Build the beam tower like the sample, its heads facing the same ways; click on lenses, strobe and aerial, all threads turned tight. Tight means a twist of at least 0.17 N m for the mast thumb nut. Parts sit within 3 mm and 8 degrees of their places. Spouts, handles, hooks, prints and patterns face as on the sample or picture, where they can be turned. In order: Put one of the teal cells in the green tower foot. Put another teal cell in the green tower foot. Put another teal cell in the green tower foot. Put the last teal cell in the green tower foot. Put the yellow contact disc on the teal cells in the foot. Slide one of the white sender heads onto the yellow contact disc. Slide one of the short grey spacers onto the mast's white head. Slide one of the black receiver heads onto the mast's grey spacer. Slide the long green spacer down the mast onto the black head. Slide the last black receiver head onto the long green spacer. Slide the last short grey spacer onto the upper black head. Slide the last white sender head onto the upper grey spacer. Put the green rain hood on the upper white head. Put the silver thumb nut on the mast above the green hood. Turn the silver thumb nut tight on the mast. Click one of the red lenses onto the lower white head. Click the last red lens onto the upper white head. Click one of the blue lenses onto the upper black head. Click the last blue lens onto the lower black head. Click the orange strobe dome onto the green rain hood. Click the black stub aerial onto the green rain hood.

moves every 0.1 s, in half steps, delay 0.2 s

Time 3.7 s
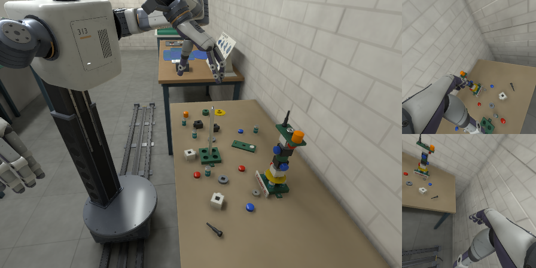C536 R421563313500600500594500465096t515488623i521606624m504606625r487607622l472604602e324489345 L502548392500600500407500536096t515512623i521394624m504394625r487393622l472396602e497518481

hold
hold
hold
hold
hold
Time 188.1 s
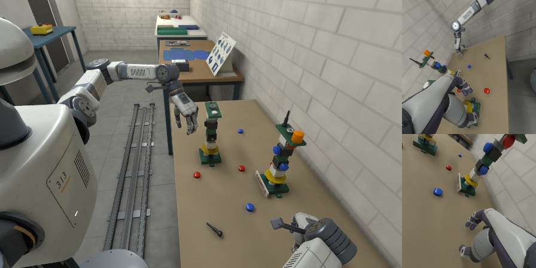C536 R579652330500600500534500594044t515517624i524576625m506576626r490540566l478539560e509600256 L489617420500600500426500567045t515483624i523424625m506423625r490459565l478461559e397576466

L541592445500492500500e559602486
L541586448500492500500
L539582454501492499500
L528574463501492499500
L516560479
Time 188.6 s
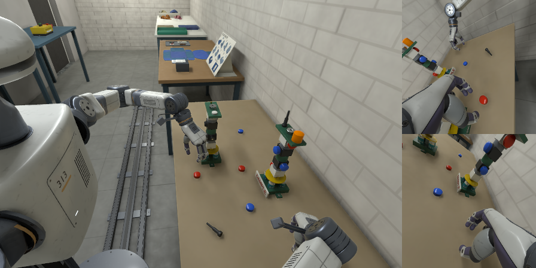C536 R579652330500600500534500594044t515517624i524576625m506576626r490540566l478539560e509600257 L500640406499600499421500561045t515483624i523424625m506423625r490459565l478461559e411602464

L505538494
hold
hold
L499500501
hold
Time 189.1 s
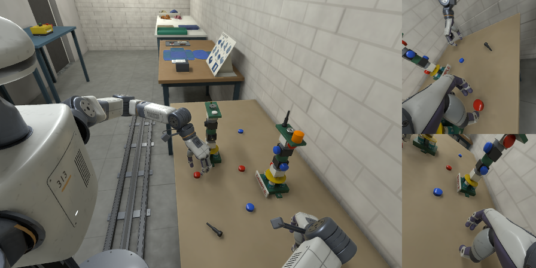C536 R579652330500600500534500594044t515517624i524576625m506576626r490540566l478539560e509600257 L503651402500600500419500559045t515483624i523424625m506423625r490459566l478461559e415611461

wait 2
L500510500
L499522499
L499534499
L500538500t500494500i500505500m500504500
L501532501500498500500
